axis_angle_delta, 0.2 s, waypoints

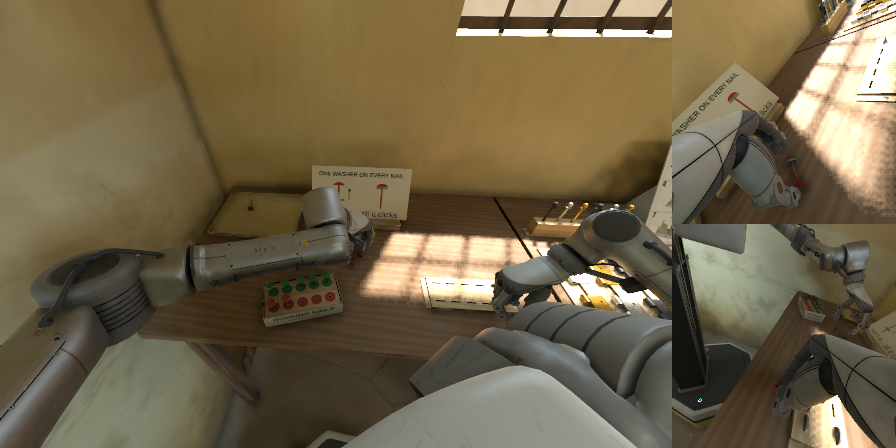R 123 -501 870, -21 20 -96, 66 75 1, 0, tips 19 44 122, 20 56 123, 7 49 69, -11 45 62. L 455 -347 873, 0 0 -100, -30 95 0, 57, tips 13 -14 134, 25 -88 136, 7 -88 135, -11 -44 71. Base. Head -34 43. Camera 120 -51 1388, 60 -41 -68, -57 -82 0

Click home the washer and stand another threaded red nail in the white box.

right position: -1.9 -0.9 -0.9; rotation: -0.10 0.71 0.70 1.3; thumb: 0.0 0.5 -0.2; index: 0.0 -0.2 -0.1; middle: 0.0 0.0 0.0; ring: 0.0 0.1 0.0
left position: 0.0 0.0 0.0; gripper: 5.7; thumb: 0.0 0.0 0.0; index: 0.0 0.0 0.0; middle: 0.0 -0.1 0.0; ring: 0.0 0.0 0.0
base: 0.0 0.0 0.0
